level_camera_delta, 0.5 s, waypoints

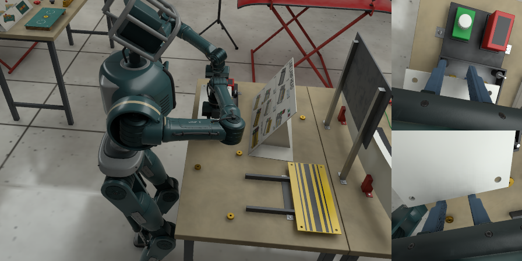R 108 998 1155, -3 98 -19, 100 1 -8, 36. L 134 998 1505, 4 94 34, 100 -1 -8, 36. Base. Camera 1092, 2 66 75, 100 -3 0

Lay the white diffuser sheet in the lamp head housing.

R522500526504501499499 L524500504497501500500 B500500500
